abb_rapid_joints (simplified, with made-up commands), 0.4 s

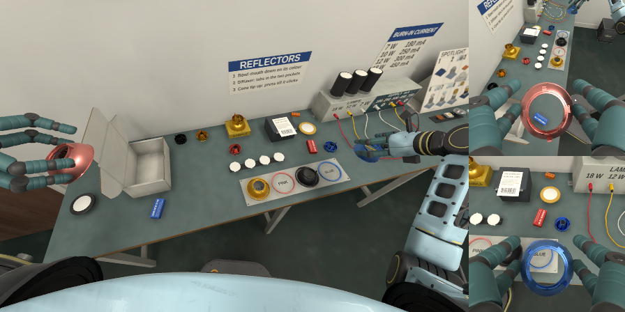R joints 11 26 27 106 48 -94 58, 513 -413 1017, 60 24 -77, 37 -93 0, 65, tips 19 -40 131, 19 41 131, -19 41 131, -19 -41 131. L joints -19 48 71 135 123 -105 64, 284 314 1213, 40 -68 -62, -86 -51 0, 64, tips 19 40 131, 19 -40 131, -19 -41 131, -19 41 131. Torso joints 766. Base. Camera 125 6 1456, 58 4 -82, 7 -100 0
T_ROB_R: MoveAbsJ [10.8,26.3,27.5,106.4,47.5,-94.3,57.7], v10, fine, tool0;
T_ROB_R: g_MoveTo 64.8;
T_ROB_R: Set_thumb [18.6,-40.5,130.8];
T_ROB_R: Set_index [18.6,40.5,131.3];
T_ROB_R: Set_middle [-18.6,41.2,131.2];
T_ROB_R: Set_ring [-18.6,-41.4,131.1];
T_ROB_L: MoveAbsJ [-18.9,47.7,70.8,135.0,123.3,-105.1,64.1], v10, fine, tool0;
T_ROB_L: g_MoveTo 64.1;
T_ROB_L: Set_thumb [18.6,40.3,130.9];
T_ROB_L: Set_index [18.6,-40.0,131.5];
T_ROB_L: Set_middle [-18.6,-41.4,131.1];
T_ROB_L: Set_ring [-18.6,41.4,131.1];
Set_torso [766.3];
Set_base [0.0,0.0,0.0];

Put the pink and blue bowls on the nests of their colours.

T_ROB_R: MoveAbsJ [10.8,26.3,27.6,106.5,47.6,-94.4,57.7], v80, fine, tool0;
T_ROB_R: g_MoveTo 65.1;
T_ROB_R: Set_thumb [18.6,-40.1,130.9];
T_ROB_R: Set_index [18.6,40.8,131.3];
T_ROB_R: Set_middle [-18.6,0.3,121.1];
T_ROB_R: Set_ring [-18.6,-0.4,120.1];
T_ROB_L: MoveAbsJ [-18.9,47.6,70.9,135.0,123.4,-105.1,64.2], v80, fine, tool0;
T_ROB_L: g_MoveTo 64.5;
T_ROB_L: Set_thumb [18.6,40.6,131.1];
T_ROB_L: Set_index [18.6,-40.3,131.5];
T_ROB_L: Set_middle [-18.6,-0.4,120.1];
T_ROB_L: Set_ring [-18.6,0.3,120.2];
Set_base [4.2,-16.7,-1.0];
